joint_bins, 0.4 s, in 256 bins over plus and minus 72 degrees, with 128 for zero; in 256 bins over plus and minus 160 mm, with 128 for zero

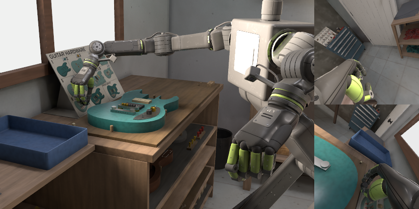R joints 76 42 -73 47 106 -63 -53, 633 -332 85, 0 0 -100, 66 75 0, 12, tips 15 33 124, 24 60 126, 6 61 125, -9 40 59, -21 39 53. L joints 129 108 -112 106 69 -74 22, 364 578 185, 0 0 -100, -92 -39 0, 11, tips 17 -28 106, 17 -65 108, 7 -44 74, -10 -40 66, -21 -39 59. Torso joints 373. Base. Camera 652 1092 496, -21 -93 -29, -98 22 1

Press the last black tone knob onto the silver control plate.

138 150 113 184 100 145 203 0 128 132 126 127 126 127 127 126 127 127 129 127 128 129 127 128 128 128 128 128 128 128 30 128 128 128 128 128 128 128 128 128 128 128 128 128 128 128 128 128 128 128
